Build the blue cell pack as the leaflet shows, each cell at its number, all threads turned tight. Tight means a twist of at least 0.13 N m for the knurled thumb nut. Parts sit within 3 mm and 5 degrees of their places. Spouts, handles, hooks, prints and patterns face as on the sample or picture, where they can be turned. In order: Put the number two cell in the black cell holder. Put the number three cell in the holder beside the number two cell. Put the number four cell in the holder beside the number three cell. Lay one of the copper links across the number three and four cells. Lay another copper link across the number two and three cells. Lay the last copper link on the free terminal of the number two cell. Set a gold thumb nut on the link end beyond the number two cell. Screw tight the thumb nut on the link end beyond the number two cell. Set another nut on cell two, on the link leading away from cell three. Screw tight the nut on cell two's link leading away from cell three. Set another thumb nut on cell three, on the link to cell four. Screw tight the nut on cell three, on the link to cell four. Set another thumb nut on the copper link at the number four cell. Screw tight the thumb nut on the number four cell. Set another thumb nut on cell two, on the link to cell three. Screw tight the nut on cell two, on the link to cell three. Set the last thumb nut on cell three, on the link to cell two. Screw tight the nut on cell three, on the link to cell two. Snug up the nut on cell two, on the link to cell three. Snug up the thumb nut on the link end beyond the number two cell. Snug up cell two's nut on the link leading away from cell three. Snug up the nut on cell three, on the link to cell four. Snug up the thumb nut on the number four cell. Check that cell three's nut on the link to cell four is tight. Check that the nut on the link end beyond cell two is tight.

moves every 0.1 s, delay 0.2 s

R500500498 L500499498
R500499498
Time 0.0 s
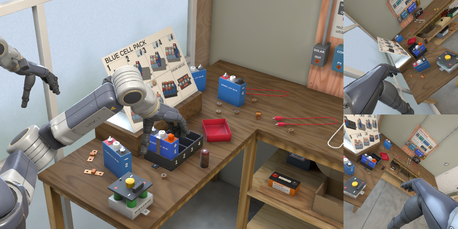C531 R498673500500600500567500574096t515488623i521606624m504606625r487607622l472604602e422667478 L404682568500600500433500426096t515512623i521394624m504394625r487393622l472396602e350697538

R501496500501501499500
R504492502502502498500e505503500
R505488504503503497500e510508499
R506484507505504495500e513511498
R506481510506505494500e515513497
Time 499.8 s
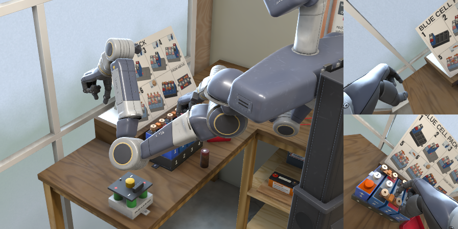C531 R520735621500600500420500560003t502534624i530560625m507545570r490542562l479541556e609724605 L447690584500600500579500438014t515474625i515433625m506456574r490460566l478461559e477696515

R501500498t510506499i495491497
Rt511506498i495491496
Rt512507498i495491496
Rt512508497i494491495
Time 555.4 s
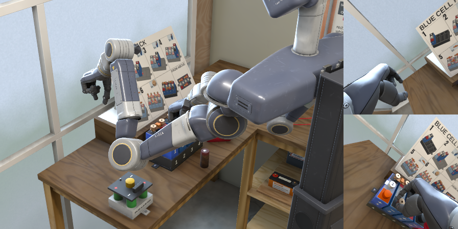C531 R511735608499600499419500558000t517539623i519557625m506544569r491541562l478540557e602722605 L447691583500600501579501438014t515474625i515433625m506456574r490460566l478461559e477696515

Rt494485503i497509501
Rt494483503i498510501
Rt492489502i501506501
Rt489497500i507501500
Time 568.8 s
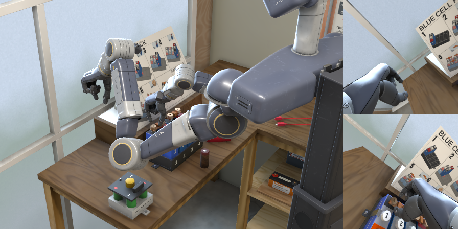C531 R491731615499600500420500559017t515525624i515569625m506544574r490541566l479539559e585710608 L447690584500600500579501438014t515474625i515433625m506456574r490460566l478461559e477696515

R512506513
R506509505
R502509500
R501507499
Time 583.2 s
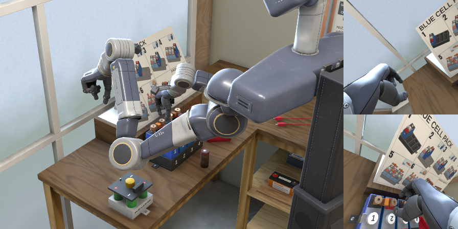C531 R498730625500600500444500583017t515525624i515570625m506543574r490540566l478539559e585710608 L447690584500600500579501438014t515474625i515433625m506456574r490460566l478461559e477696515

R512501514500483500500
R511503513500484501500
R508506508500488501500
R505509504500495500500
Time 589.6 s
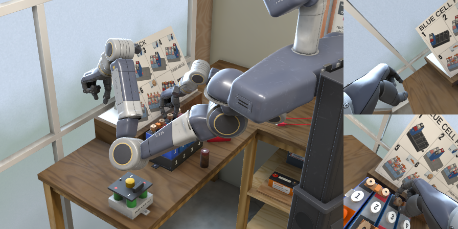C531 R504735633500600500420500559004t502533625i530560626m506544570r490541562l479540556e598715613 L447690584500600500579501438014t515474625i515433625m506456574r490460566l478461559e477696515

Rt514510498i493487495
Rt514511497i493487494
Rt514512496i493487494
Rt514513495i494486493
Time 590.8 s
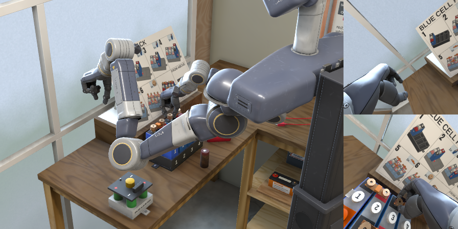C531 R504735632500600500419500559003t506534623i519560625m506544570r490541562l479540556e598715613 L447690584500600500579501438014t515474625i515433625m506456574r490460566l478461559e477696515

hold
Ri500504500
Rt500498500
Ri501501500
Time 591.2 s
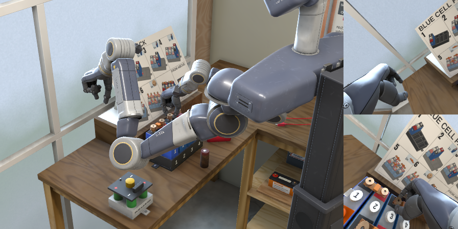C531 R504735633500600500420500559010t515529624i515564625m506544570r490541562l479540556e598715613 L448690584500600500579501438014t515474625i515433625m506456574r490460566l478461559e477696515

Rt500501500i499500500
Rt499500500i499500500m500500502r500500502l500500501
Rm500499504l500499503
hold
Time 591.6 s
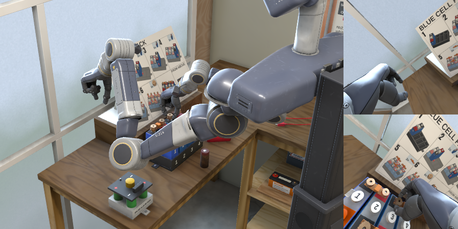C531 R504735633500600500420500559013t515527624i516566625m506544570r490541562l479540556e598715613 L447690584500600500579501438014t515474625i515433625m506456574r490460566l478461559e477696515

R501498499t500497500i500503500m500500502r500500502
R501495500m500500502
R502492501i500502500
R503488502r500499501
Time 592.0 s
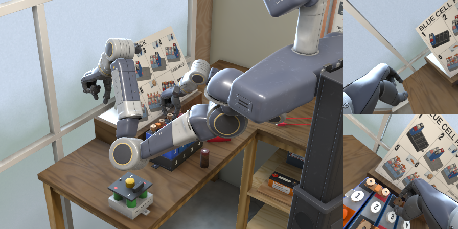C531 R504735632500600500420500559013t515527624i515567625m507543573r490541564l479539559e598715613 L447690584500600500579501438014t515474625i515433625m506456574r490460566l478461559e477696515

R508489507
R514492516
R517498521
R516502520
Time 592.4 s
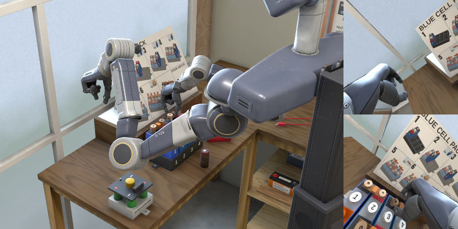C531 R505731634500600500420500559016t515525624i515569625m507543575r490540566l479539559e598714614 L447690584500600500579501438014t515474625i515433625m506456574r490460566l478461559e477696515

R512506514
R506509506
R503509501
R501507499
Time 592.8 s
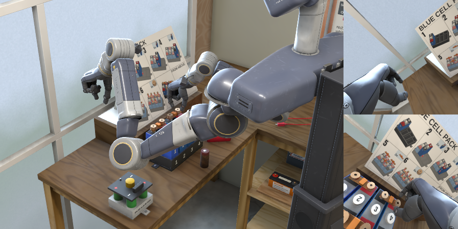C531 R511732642500600500420500559016t515525624i515569625m507543575r490540566l479539559e602715615 L448690584500600500579501438014t515474625i515433625m506456574r490460566l478461559e477696515

R501505500
hold
hold
hold
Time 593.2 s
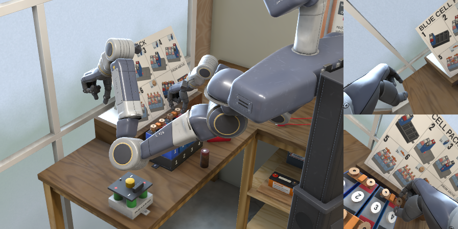C531 R511735642500600500420500559016t515525624i515569625m507543575r490540566l479539559e603716614 L447690584500600500579501438014t515474625i515433625m506456574r490460566l478461559e477696515

Rt500504500i500495500
hold
Rt500504500i500495500
Rt500504500i500495500
Ri500495500
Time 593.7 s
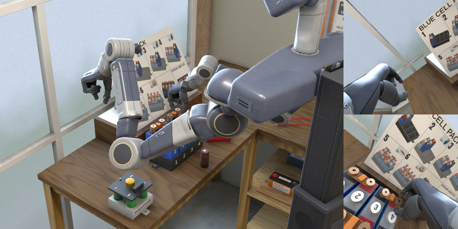C531 R511735643500600500420500559014t515527624i515567625m507543575r490540566l479539559e603716614 L447690584500600500579501438014t515474625i515433625m506456574r490460566l478461559e477696515

Rt500501500i500499500
Rt500505499i501493498m500500499r500500499
Rt501512497i502487496m500500497r500500497l500500498
Rt502517495i503483494l501500497
R502499499t502516495m500500497r500500497
Rt502517495i503482494m500500497r500500497l501501497
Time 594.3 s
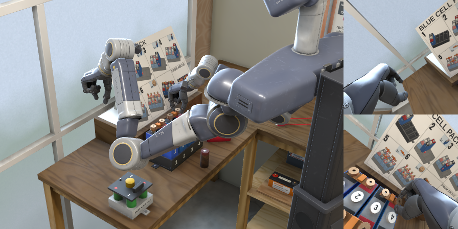C531 R511735643500600500420500559008t515530624i515562626m507543574r490540565l479539559e603716614 L447690584500600500579501438014t515474625i515433625m506456574r490460566l478461559e477696515

Rm500500497
Rm500500497r500500497l500500498
Rm500500497r500500497l500500498
hold
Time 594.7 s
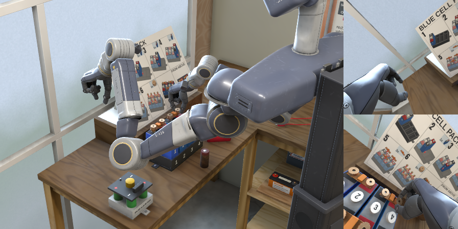C531 R511735643500600500420500559006t515531624i515562626m507543570r491540561l479540555e603716614 L447690584500600500579501438014t515474625i515433625m506456574r490460566l478461559e477696515

Rm500500497r499501497l500501498
hold
Rt503516495m500500497l500501498
hold
Rm500501498r500502499l500501499
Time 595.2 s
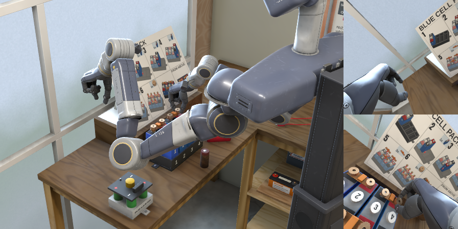C531 R511735643500600500420500559006t514532624i515562626m507544566r490541557l479541552e603716614 L447690584500600500579501438014t515474625i515433625m506456574r490460566l478461559e477696515

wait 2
Rt501509497i501491497m500499502r500499501l500499501
Rt500496500i500504500m500499503r500498502l500499502
Rt499495500i502505500m500499503r500498503
Rt494497500i506503500m500500503r500499503l501500502
Rt489502500i511498500l501500502
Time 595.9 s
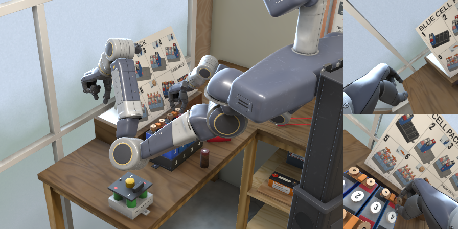C531 R511735643500600500420500559007t514531624i515563626m507544565r490541557l478541552e603716614 L447690584500600500579501438014t515474625i515433625m506456574r490460566l478461559e477696515

Rt487506500i512494500m500500502r500500502
Rt491508500i508493500m500500502r500500502
Rt500510500i501490499l500500501
Rt509514498i494485496
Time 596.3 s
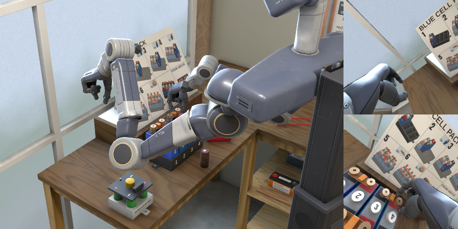C531 R511735642500600500420500559007t502531624i528562626m507543568r490540561l479541555e603716614 L447690584500600500579501438014t515474625i515433625m506456574r490460566l478461559e477696515

Rt514516497i492481494m500500501r500500501
Rt515509498i494487495l501499501
Rt514509498i494487495
Rt515509497i494486494m500500501
Rt514511496i494485493
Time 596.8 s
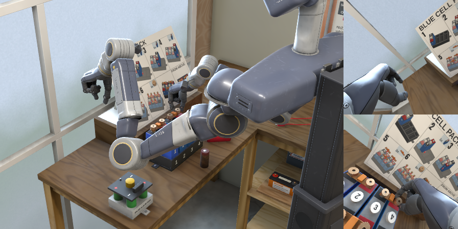C531 R511735643500600500420500559000t504539624i527557626m507543570r490540562l478540556e603716614 L447690584500600500579501438014t515474625i515433625m506456574r490460566l478461559e477696515

Rt514512495i495485493
Rt514513495
Ri496484493r500500501
Rt514514495
